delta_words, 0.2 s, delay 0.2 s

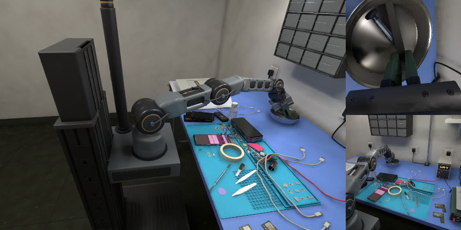R 619 488 870, 60 80 -2, 80 -60 -2, 10. Camera 541, 1 51 86, 100 -2 0

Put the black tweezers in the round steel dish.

R right 1 down 9 tipaway 0 open 12
